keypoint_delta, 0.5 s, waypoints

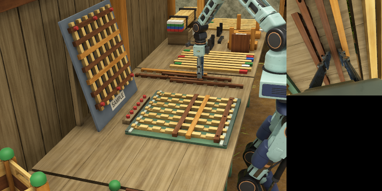R 288 840 2072, 1 100 -1, 37 1 93, 32. Base. Camera 873, -2 42 91, 100 6 0

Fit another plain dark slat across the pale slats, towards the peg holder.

R501508498507501522491500483 B500500500
